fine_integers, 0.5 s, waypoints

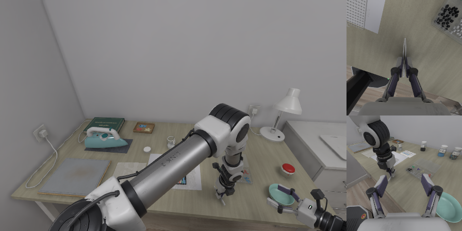R 654 93 183, 3 97 -25, 100 -3 0, 82. L 578 270 31, 4 11 -99, 92 -39 -1, 7. Camera 114 69 791, 53 65 -54, 77 -64 0
65366,9330,18313,-14156,-13743,-11042,8173,57752,26951,3125,-25573,-16914,-1493,717

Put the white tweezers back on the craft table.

65380,9363,18296,-14157,-13748,-11039,8174,57758,26988,1738,-25637,-16950,-1491,581
